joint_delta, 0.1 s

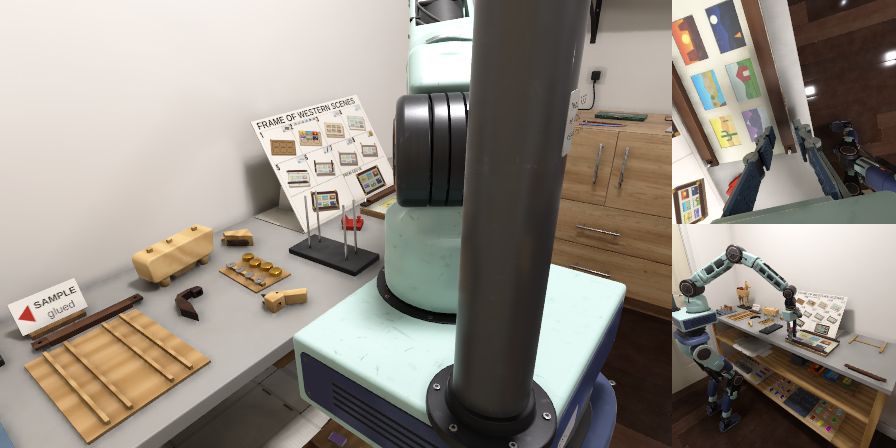R joints 56 56 -7 73 13 50 21, 361 -530 62, 9 0 -100, -100 -2 -9, 33. Torso joints 383. Base. Camera -171 378 477, 63 -66 -41, -74 -66 -6

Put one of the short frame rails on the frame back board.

R503444519588484471433513 B500500500
